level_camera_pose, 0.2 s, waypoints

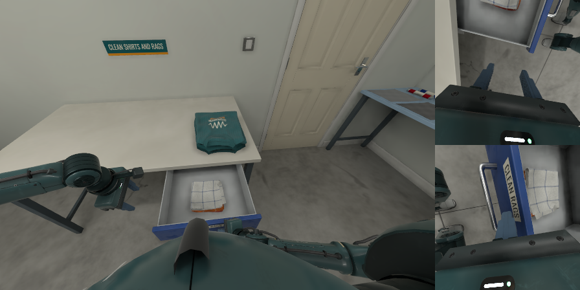R 16 635 185, -43 80 42, -9 -50 86, 0. L -290 469 239, 7 98 18, 11 17 -98, 56. Base. Head -7 43. Camera 1382, 0 68 73, 100 0 0
R504659296457580542491450586000 L428617310507598518511517402056 B500500500 E500500

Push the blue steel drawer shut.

R504658298457581541491451587000 B500499500
